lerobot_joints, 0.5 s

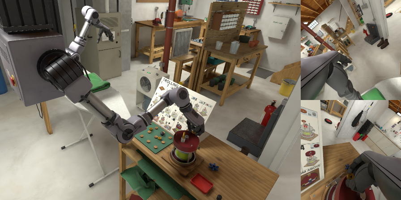R joints 27 15 85 -18 -93 57, 557 -467 158, 0 1 -100, 40 -92 0, 15, tips 13 33 123, 22 61 123, 5 65 126, -12 42 56, -28 39 52. L joints 53 27 97 28 -112 3, 593 425 416, 0 0 -100, -100 0 0, 96, tips 15 12 123, 26 -105 124, 5 -106 125, -16 -106 122, -40 -102 103. Torso joints 804. Base. Camera -188 -869 805, 61 61 -51, 73 -68 7
{"right_j1.pos": 26.8, "right_j2.pos": 15.0, "right_j3.pos": 84.9, "right_j4.pos": -18.4, "right_j5.pos": -93.4, "right_j6.pos": 57.4, "right_grip.pos": 16, "right_thumb_x.pos": 13.0, "right_thumb_y.pos": 32.7, "right_thumb_z.pos": 123.4, "right_index_x.pos": 21.7, "right_index_y.pos": 60.7, "right_index_z.pos": 123.5, "right_middle_x.pos": 5.0, "right_middle_y.pos": 64.7, "right_middle_z.pos": 125.6, "right_ring_x.pos": -11.7, "right_ring_y.pos": 41.7, "right_ring_z.pos": 56.2, "right_little_x.pos": -27.5, "right_little_y.pos": 39.2, "right_little_z.pos": 51.9, "left_j1.pos": 52.9, "left_j2.pos": 27.1, "left_j3.pos": 96.7, "left_j4.pos": 28.2, "left_j5.pos": -111.9, "left_j6.pos": 3.3, "left_grip.pos": 100, "left_thumb_x.pos": 15.0, "left_thumb_y.pos": 12.0, "left_thumb_z.pos": 123.1, "left_index_x.pos": 25.9, "left_index_y.pos": -105.4, "left_index_z.pos": 124.4, "left_middle_x.pos": 5.0, "left_middle_y.pos": -106.2, "left_middle_z.pos": 125.3, "left_ring_x.pos": -16.1, "left_ring_y.pos": -106.4, "left_ring_z.pos": 121.7, "left_little_x.pos": -39.7, "left_little_y.pos": -102.0, "left_little_z.pos": 103.2, "t1.pos": 803.7, "forward.pos": 0.0, "left.pos": 0.0, "turn_left.pos": 0.0}

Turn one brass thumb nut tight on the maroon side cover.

{"right_j1.pos": 26.7, "right_j2.pos": 15.2, "right_j3.pos": 85.1, "right_j4.pos": -18.2, "right_j5.pos": -93.8, "right_j6.pos": 57.3, "right_grip.pos": 22, "right_thumb_x.pos": 13.3, "right_thumb_y.pos": 29.8, "right_thumb_z.pos": 122.6, "right_index_x.pos": 22.0, "right_index_y.pos": 63.1, "right_index_z.pos": 122.9, "right_middle_x.pos": 5.0, "right_middle_y.pos": 67.5, "right_middle_z.pos": 125.7, "right_ring_x.pos": -11.6, "right_ring_y.pos": 40.6, "right_ring_z.pos": 57.3, "right_little_x.pos": -27.5, "right_little_y.pos": 39.1, "right_little_z.pos": 52.9, "left_j1.pos": 52.9, "left_j2.pos": 27.1, "left_j3.pos": 96.8, "left_j4.pos": 28.2, "left_j5.pos": -111.9, "left_j6.pos": 3.3, "left_grip.pos": 100, "left_thumb_x.pos": 15.0, "left_thumb_y.pos": 11.9, "left_thumb_z.pos": 123.1, "left_index_x.pos": 25.9, "left_index_y.pos": -105.4, "left_index_z.pos": 124.4, "left_middle_x.pos": 5.0, "left_middle_y.pos": -106.2, "left_middle_z.pos": 125.3, "left_ring_x.pos": -16.1, "left_ring_y.pos": -106.4, "left_ring_z.pos": 121.7, "left_little_x.pos": -39.7, "left_little_y.pos": -102.0, "left_little_z.pos": 103.2, "t1.pos": 803.7, "forward.pos": 0.1, "left.pos": -0.2, "turn_left.pos": 0.0}
